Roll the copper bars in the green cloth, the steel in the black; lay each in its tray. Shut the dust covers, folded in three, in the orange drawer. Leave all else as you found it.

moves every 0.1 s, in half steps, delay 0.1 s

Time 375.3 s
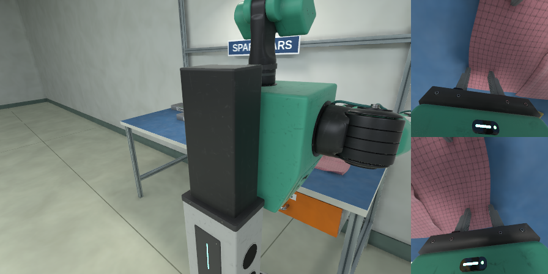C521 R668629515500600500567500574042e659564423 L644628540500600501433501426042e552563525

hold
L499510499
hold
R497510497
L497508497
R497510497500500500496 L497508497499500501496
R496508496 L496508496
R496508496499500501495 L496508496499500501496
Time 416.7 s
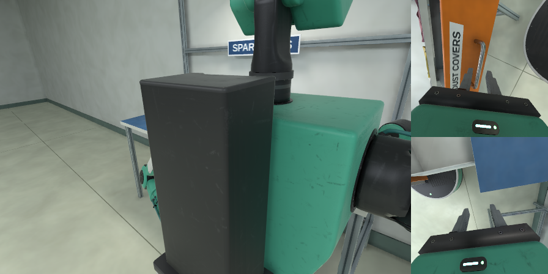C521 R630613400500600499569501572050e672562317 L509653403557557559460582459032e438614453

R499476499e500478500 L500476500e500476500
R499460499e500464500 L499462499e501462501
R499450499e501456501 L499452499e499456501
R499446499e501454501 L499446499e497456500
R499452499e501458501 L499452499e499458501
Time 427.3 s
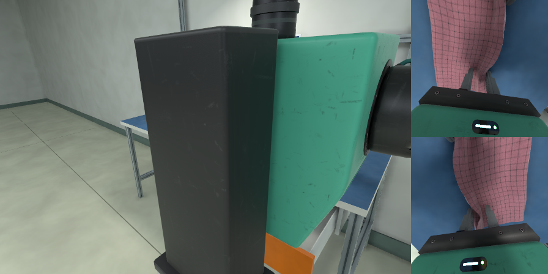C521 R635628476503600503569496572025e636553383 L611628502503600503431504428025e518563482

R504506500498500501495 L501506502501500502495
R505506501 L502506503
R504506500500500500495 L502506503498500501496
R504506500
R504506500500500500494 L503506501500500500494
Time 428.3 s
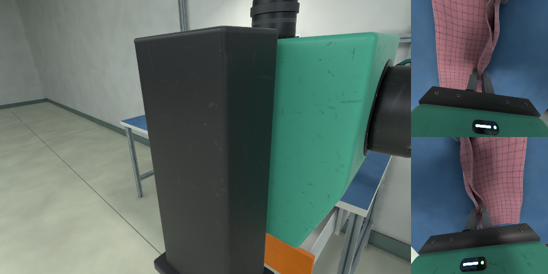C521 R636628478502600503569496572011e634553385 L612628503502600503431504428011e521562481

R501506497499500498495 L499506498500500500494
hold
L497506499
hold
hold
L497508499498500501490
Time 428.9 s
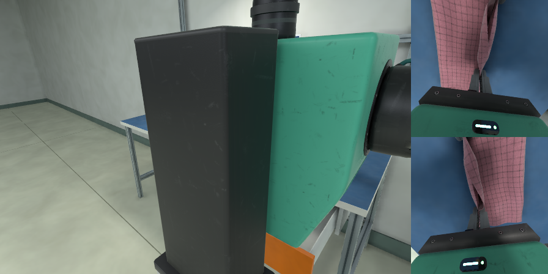C521 R636628478503600503569496572004e634553385 L612628503503600503431504428004e521562481

hold
hold
hold
L497506499
hold
hold
hold
hold
L497508499
hold
hold
L497506499
hold
hold
hold
L497508499
hold
hold
L497506499
R500508496
hold
R500506496
L497508499
hold
hold
L497506499
hold
hold
hold
hold
hold
L497508499
hold
hold
L497506499
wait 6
L497508499
hold
hold
L497506499
hold
hold
R496496493 L494496494
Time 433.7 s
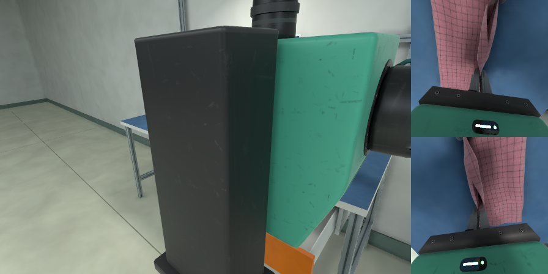C521 R636628478503600503569496572004e634553385 L612628503503600502431504428004e521562481

R493484488 L489484490
R489468486 L486470488
R485458483 L484458484
R479454480 L479454480
R476454479499500503500 L474456480501500502500
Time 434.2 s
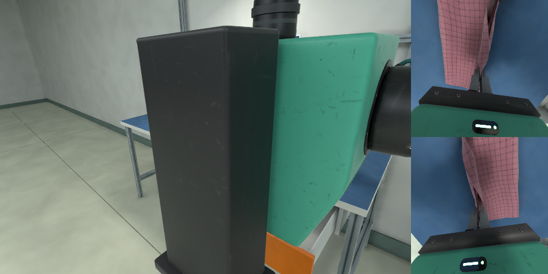C521 R634621475503600503569496572003e640551380 L609621501503600502431504428004e515561484

R472458480 L469460479
R466464478 L465464479
R459470478498500501500 L459470478
R455474478e504490500 L456474477498500501500
R453478479498502501500 L455478478497500502500
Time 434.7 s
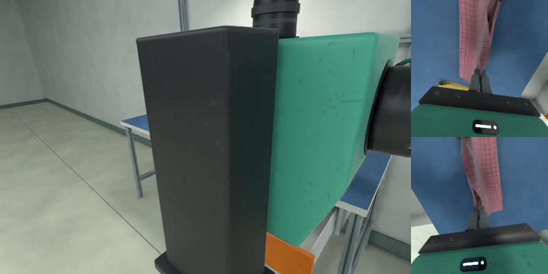C521 R624612470502600502569497572003e645548377 L600611495502600503431504428004e505559488

R453480479497500502500 L453480479
R453482479 L452482477499500503500
R453482479499500503500 L452482477
R452484477 L454484476498500501500
R452486477 L454484476497500502500
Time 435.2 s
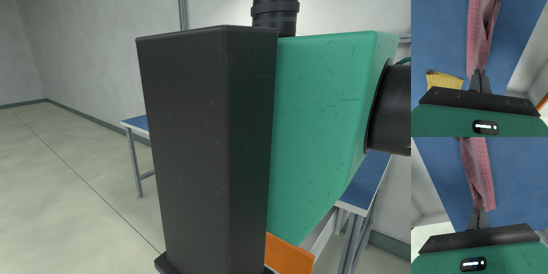C521 R611607464501600501569499572003e645548376 L587606489501600502431502428004e492559490

R452488477498500501500 L454488476
R454490476 L454492476
R451494476 L451494476
R450498474e496504505 L450496474e458492504
R450500474 L452498473
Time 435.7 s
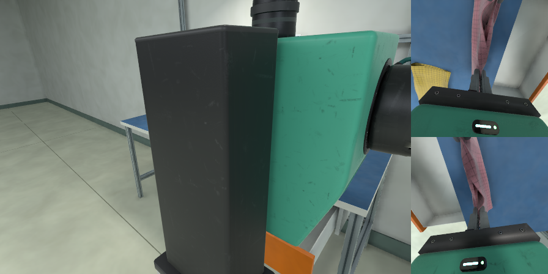C521 R598605458500600500569500572003e644549377 L574604483500600501431501428004e480558491

R453500475 L453500475
R453502475 L453502475
R453502475 L453502475
R453502475498500501500 L453502475
R453504475 L454504474
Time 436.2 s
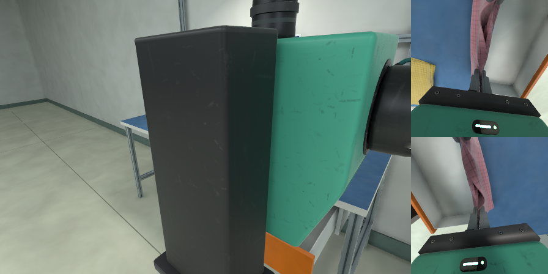C521 R585605451500600500569500572003e642552378 L560605476500600501431501428004e468557490

R453510475 L455510475
R458516476 L458516476
R465528479 L465526479
R474540483 L471538482
R483546487 L483546487
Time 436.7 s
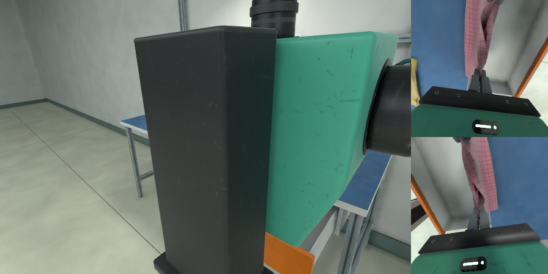C521 R573611445500600500569500572003e638558379 L549610470500600501431501428004e458557488

R490550492e492520495 L490550492
R494552494 L496552493
R497552495 L496550493
R496548493 L496548493
R497542495 L497542495
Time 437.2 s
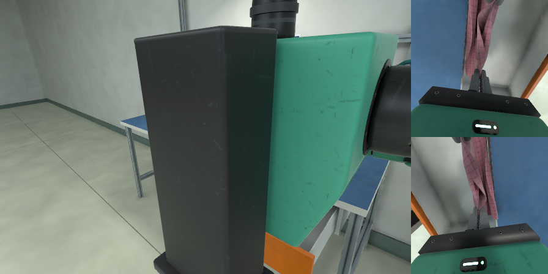C521 R571625444500600500569501572003e636564377 L547625469500600500431500428004e456562485

R497534495 L497534495
R500524496 L498524497
R500512496 L500512496
R500504496 L501502497
hold
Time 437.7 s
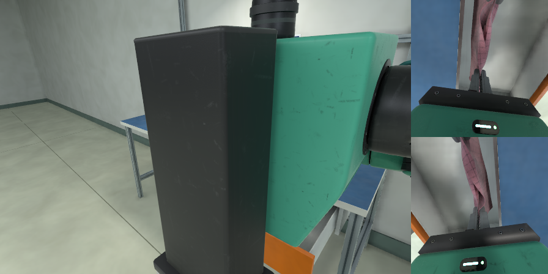C521 R570632443500600500569500572003e634567376 L546632468500600500431500428004e456565484

hold
hold
hold
hold
hold
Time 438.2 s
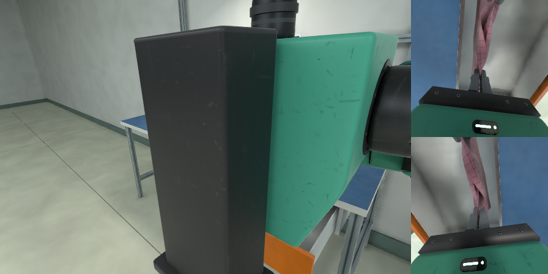C521 R570633443500600500569500572003e634567376 L546632468500600500431500428004e456564484

hold
hold
hold
hold
hold
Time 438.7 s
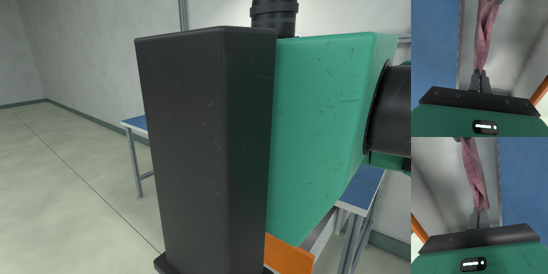C521 R570632443500600500569500572003e634567376 L546632468500600500431500428004e456564484

hold
hold
hold
hold
hold
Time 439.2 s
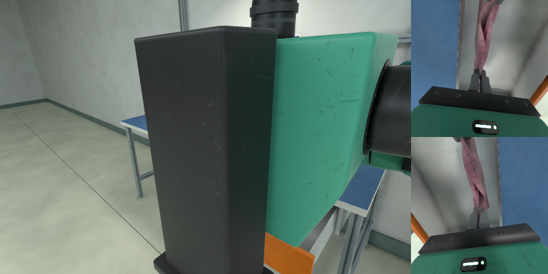C521 R570632443500600500569500572003e634567376 L546632468500600501431500428004e456564484

hold
hold
R499504498 L499506498
R499512498 L501512497
R501518497 L500518496
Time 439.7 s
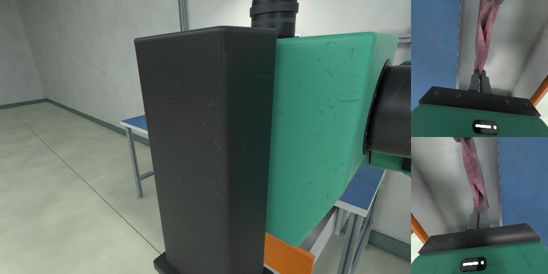C521 R570633443500600500569500572003e634568376 L546633468500600500431500428004e456565484

R501522497 L498522497
R501526497 L499524498
R501526497 L501526497
R497526495 L497526495500498500500
R493526492502500499500 L495524491
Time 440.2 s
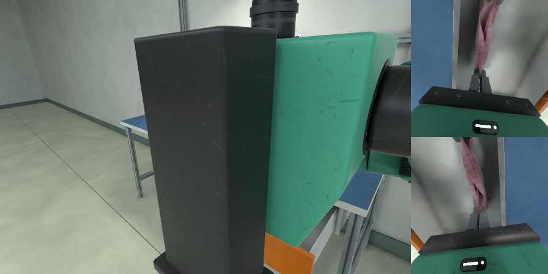C521 R570641443500600500569501572003e632571375 L546640468500600500431500428004e457568482

R490522487 L490520487500500500500
R487518482 L485518483
R483516480 L483516480
R483516480e495506499 L483514480
R482516481 L482514481
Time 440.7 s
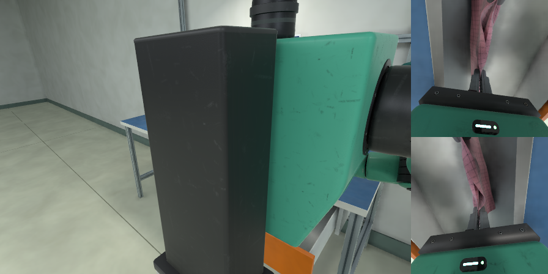C521 R567647439500600500569500572003e631574373 L543646464500600500431500427004e454569480

R482514481 L482514481
R483516480 L482516481
R483516480 L482516481
R484516481 L484516481
R484516481 L484516481
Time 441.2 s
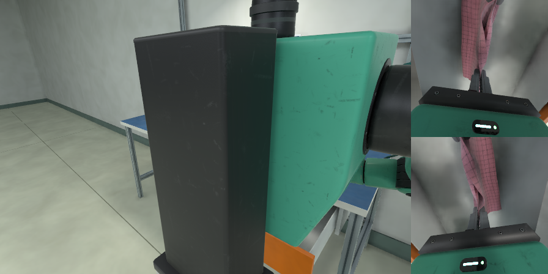C521 R562651435500600500569500572003e629577372 L538651459500600500431500427004e451571479

R484518481 L484518481
R485520483 L485518483
R485520483 L485518483
R485520483 L485520483
R486518485 L486518485
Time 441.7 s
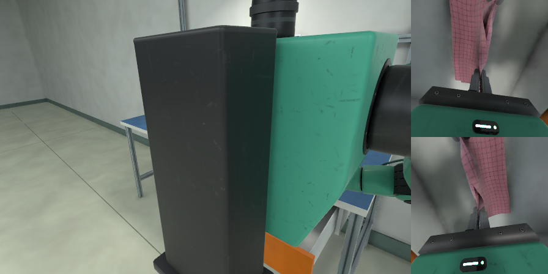C521 R558657430500600500569500572003e626581370 L534657455500600500431500427004e449572476

R487516487 L489516486
R491514489 L491514489
R492510491 L492510491
R496504493 L496504493
hold
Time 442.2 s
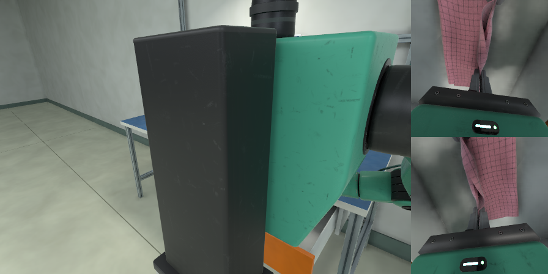C521 R555661427500600500569500572003e625584369 L531661452500600500431500427004e448573475

hold
hold
hold
R500500500
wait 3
R499500498 L499500498
R497504495 L497504495502500499500
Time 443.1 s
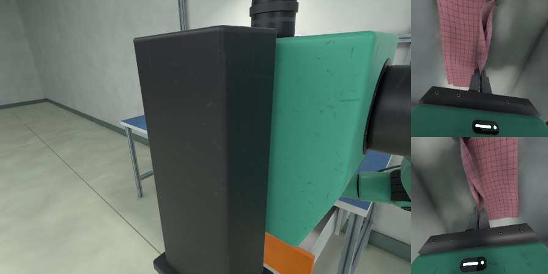C521 R555662428500600500569500572003e625584369 L531661452500600500431500427004e448574475

R496506493502500499500 L496506493
R496506493 L496506493502500499500
R496506493501500497500 L494506494502500499500
R496506493502500496500 L494508494502500496500
R496506493 L497508495
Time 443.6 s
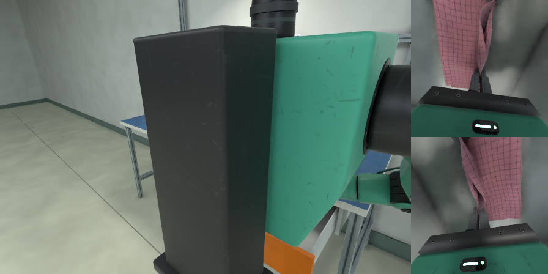C521 R554664426502600501569498572003e623585369 L530663451501600501431502427004e447574474

R496508493 L497506495502500499500e504500502
R497510495 L498508497
R500510496 L498508497
R501508497502498499500 L500508496
R501510497 L501508497
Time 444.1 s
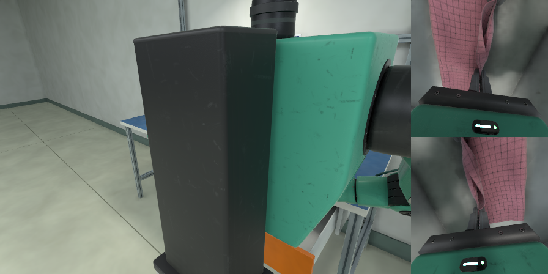C521 R553666426502600502569497572003e623586368 L529666450502600502431503428004e447575474

R499510498500500500500 L499510498
R501498497500500500500 L499498498
hold
hold
hold
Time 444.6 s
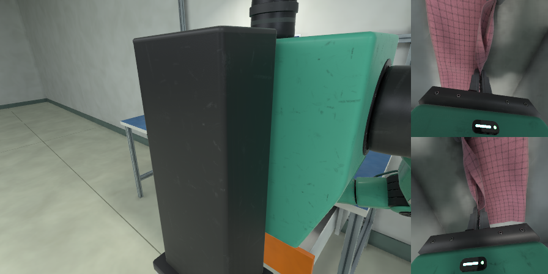C521 R553667425502600503568496573003e622586368 L529667450502600502431503428004e447575474

hold
hold
R497500495 L498498497
R496500493500502500508 L494498494500500500515
R495500491 L493498492500500500508
R493500492500500500509 L495498491500500500504
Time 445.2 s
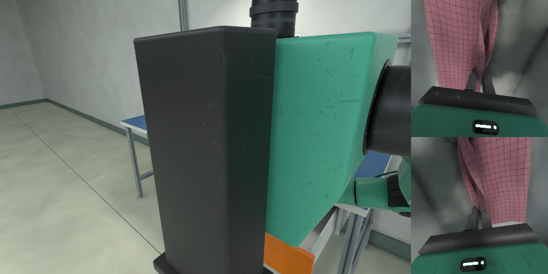C521 R553667425502600503569496572011e622587368 L529666450502600502431503428015e446575473

R493500492 L495498491
R493500492500500500508 L495500491500500500510
R492500491 L495500491
R493500492500500500507 L493498492502500499507
R495500491 L493498492
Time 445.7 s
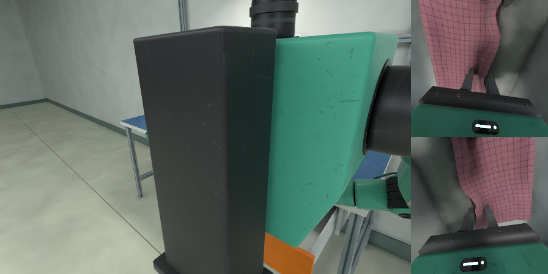C521 R551667423503600503569496572033e622587367 L527667448502600503431504428033e445575473

R495498491500500500507 L495498491500500500508
R493500492 L495498491
R493500492501500502508 L493498492500500500507
R493498492 L493498492
R495500491500500500507 L495498491500500500508
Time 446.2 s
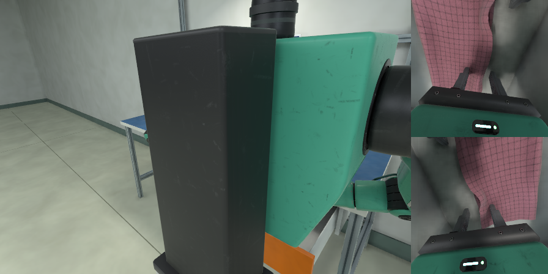C521 R549667421502600503569496572049e621588367 L525667446502600503431504428048e444575473

hold
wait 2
R499498498
L499498498
R502492499 L500492500
R502484499 L502482499
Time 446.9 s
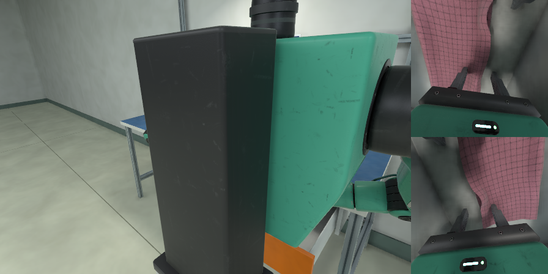C521 R549666421502600503569496572056e621588367 L525666446502600502431503428056e444574473

R503476501 L503474501
R503470501 L503472501
R504466502 L504468502
R506466506 L508468505
R512474512 L513472511
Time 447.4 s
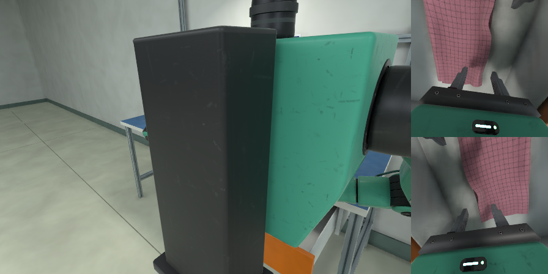C521 R550659422502600503569496572056e624585368 L526658447503600503431504428056e443571474

R516482516 L516482516
R520488518 L520488518
R520492518 L520492518
R518494515 L516494516
R513496511 L513494511
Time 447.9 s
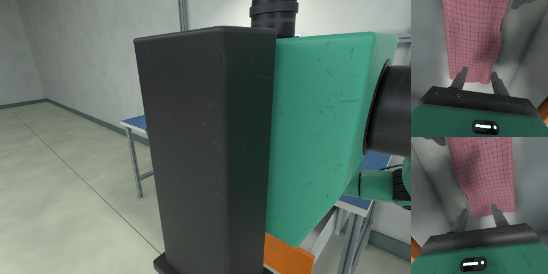C521 R555656427502600502569497572056e626583369 L531655452502600502431503427056e446571476

R506496506
Re501492506 L502498499
hold
hold
hold
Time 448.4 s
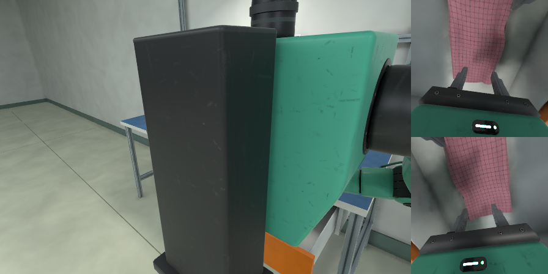C521 R556655428502600503569496572056e626582370 L532655453502600502431503428056e447571476

hold
R504500500498500501487 L503500501499500503487
R506500503498500504465 L505500504498500504464
R509500507496500505500 L509500507496500505500
R511502507494500506472 L509500507494500506480
R511506507494500506500 L509506507494500506500
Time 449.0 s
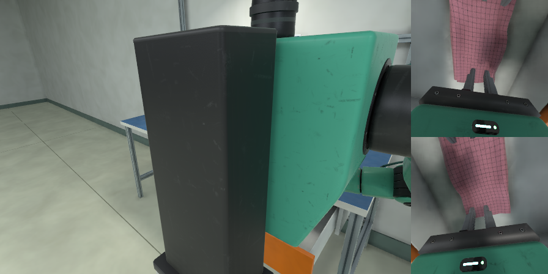C521 R558656430499600499569501572003e627581370 L533656454499600499431498427003e449572477

R509512507496500505500 L508512505496502505500
R504516502 L504516502
R502520499 L500520500
R498522497 L498522497
R498522497 L500520496
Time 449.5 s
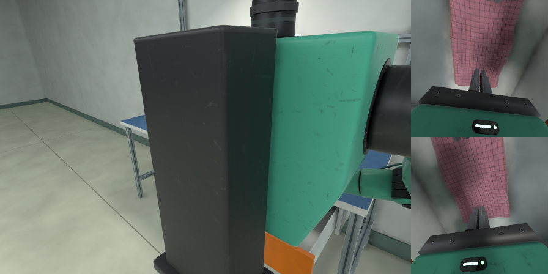C521 R559661431497600497569504572003e625583369 L534661455496600497431495428004e452574476

R501520497 L501518497
R502518499 L500518500
R501514497 L500514500
R499510498 L499510498
R499504498
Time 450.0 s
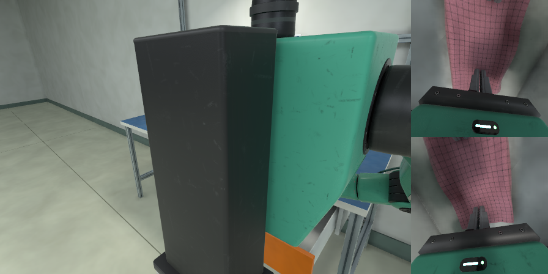C521 R559666431497600497569504572003e624585369 L534666456497600497431496428004e452576475

L501500497
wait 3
R501500497
R501502497 L499500498
R499502498
R499502498 L501502497
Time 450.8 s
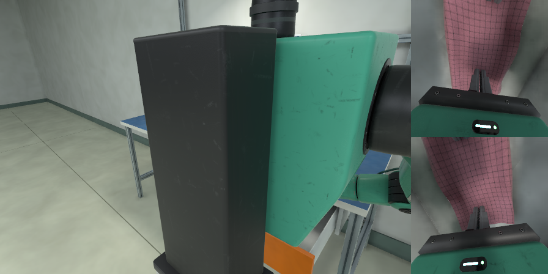C521 R559667431497600497569504572003e623585369 L534666456497600497431496428004e453576475

hold
R501502497 L499500498
L499502498
hold
R497502495 L497500495
R495502491500500500509 L493500492500500500508
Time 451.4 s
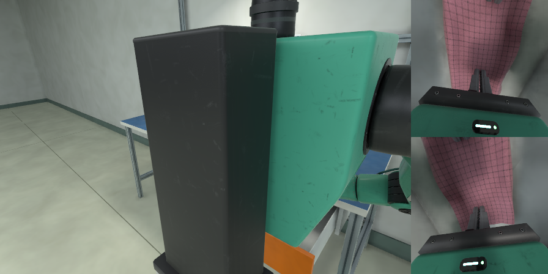C521 R558667431497600497569504572003e623585369 L534667455497600497431496428004e453576475

R494500490 L492500491
R494500490498500501517 L493500492500500500509
R493502492 L493500492
R493502492500500500508 L493502492500500500508
R492500491 L493500492
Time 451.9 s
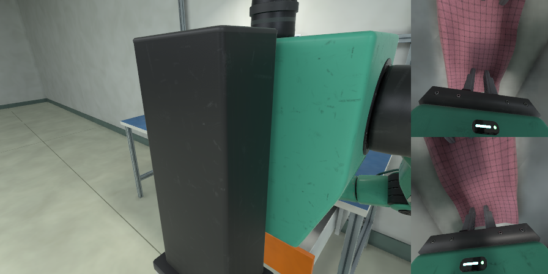C521 R557667429497600497569504572028e623586368 L533666453497600497431496428028e451576475

R495500491500500500508 L493500492501500502508
R495502491 L492500491
R495502491501500502508 L492500491498500501508
R494500490 L490500492
R492500491498500501508 L493502492500500500508
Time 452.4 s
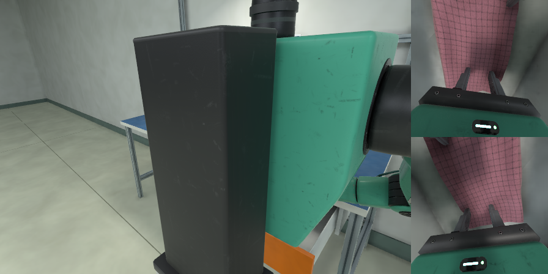C521 R555666427497600497569504572044e623586367 L531666452497600497431496428044e450576474

R492502491 L493502492
R493502492500500500508 L492500491500500500509
R494500490 L492500491
R494500490500500500508 L493502492499500503508
R495502491 L492500491
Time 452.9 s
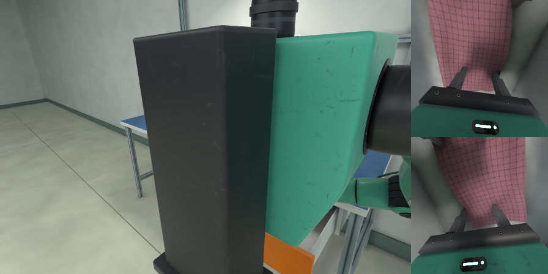C521 R553666425497600497569504572068e623587367 L529666450497600497431496428068e449575474

R493502492498500501508 L492500491500500500508
R492500491 L492500491
R492502491500500500508 L493502492498500501508
R496502493
L498500497
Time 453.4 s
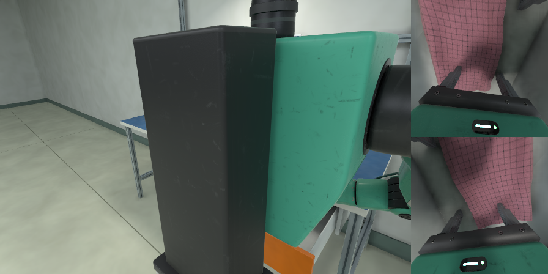C521 R552666424498600498569503572084e622587367 L528666449497600497431496428085e447575474

hold
hold
R500484496 L499484498
R501464497 L500466500
R505446504 L505448504
R510436508498500501488 L509436507500500500488
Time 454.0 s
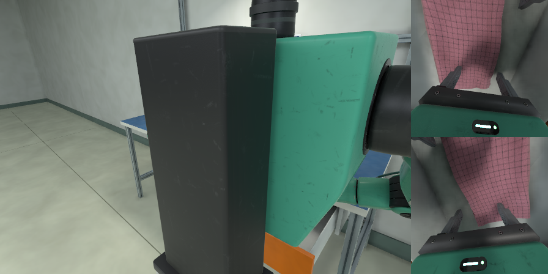C521 R552661424497600497569504572084e624585367 L528661449497600497431495428085e447573475

R515430514500500500500 L514430512502500499500
R520430518502500499480 L520428518503500498491
R522428522502500499500 L524426521
R523428524502500499489 L525428523502500499488
R524430521502500499500e523460519 L525430523503500498500
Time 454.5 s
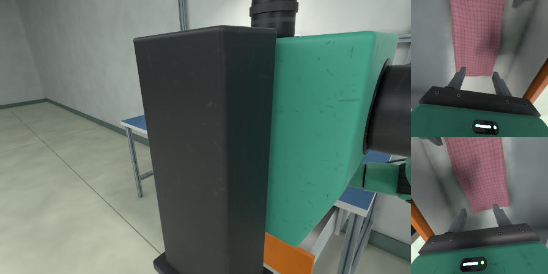C521 R557642429498600498569503572053e630577371 L533642454498600498431498428054e447566480

R527430519503500498500 L526430520
R535432512 L531432514
R544434504 L537436511
R552440497 L540440509
R553442495 L542444505
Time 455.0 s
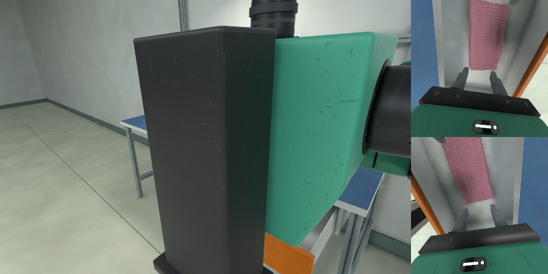C521 R567624433499600500569501572052e639567371 L541623459499600500431499428052e454563484

R554444494 L543446502
R557450490 L543452502
R565464485 L550464503
R572478481 L556478500
R578490479 L555488498
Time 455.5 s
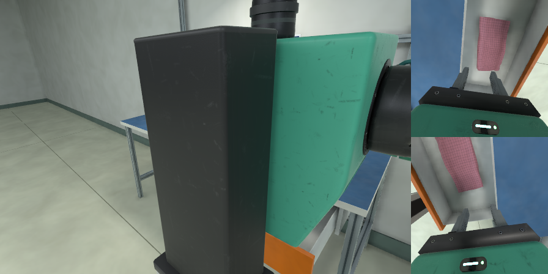C521 R584611431499600500569501572052e650559362 L554611460499600500431499428052e468564487

R577498478 L553496499
R575498477 L553498499
R573498478 L554500496
R575500477 L555498498
R575500477e527480452 L553498499
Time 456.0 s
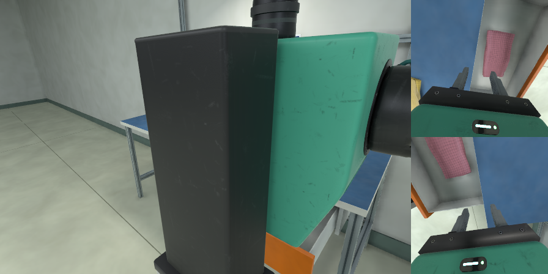C521 R605611426499600499569501572052e660556348 L569611461499600499431499428052e483567487

R571498479 L550500498
R563498481 L546498499
R549500485 L535498500
R537498488 L525498499
R519498493 L512498497
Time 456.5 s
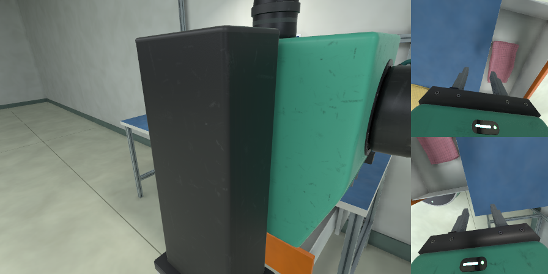C521 R623611421499600499569501573052e665552337 L582611461499600499431499428052e494568486

hold
hold
hold
hold
hold
